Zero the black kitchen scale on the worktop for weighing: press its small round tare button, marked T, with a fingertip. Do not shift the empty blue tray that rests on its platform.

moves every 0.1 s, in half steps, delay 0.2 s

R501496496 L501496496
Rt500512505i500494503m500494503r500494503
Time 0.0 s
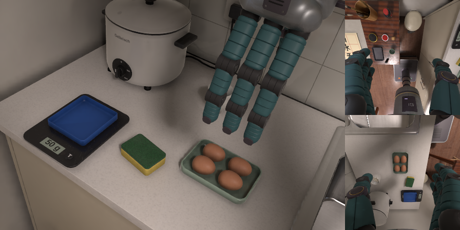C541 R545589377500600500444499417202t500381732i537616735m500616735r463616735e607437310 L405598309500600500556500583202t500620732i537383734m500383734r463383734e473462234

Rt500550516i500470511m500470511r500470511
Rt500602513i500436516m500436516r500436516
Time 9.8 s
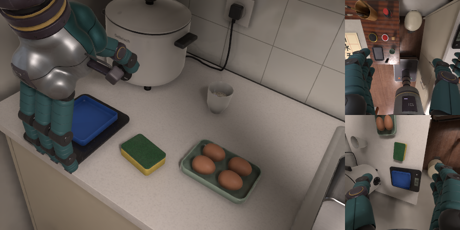C541 R470614382521593531449537423202t500381732i537617735m500616735r463617735e536464327 L405598309500600500556500583202t500620732i537383734m500383734r463383734e473462234

hold
hold
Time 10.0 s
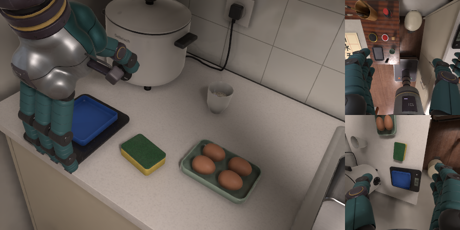C541 R470614382521593531449537423202t500381732i537617735m500616735r463617735e536464327 L405599309500600500556500583202t500620732i537383734m500383734r463383734e473462234

hold
hold
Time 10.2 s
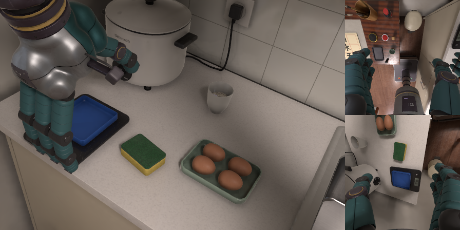C541 R470614382521593531449537423202t500381732i537617735m500616735r463617735e536464327 L405599309500600500556500583202t500620732i537383734m500383734r463383734e473462234

done
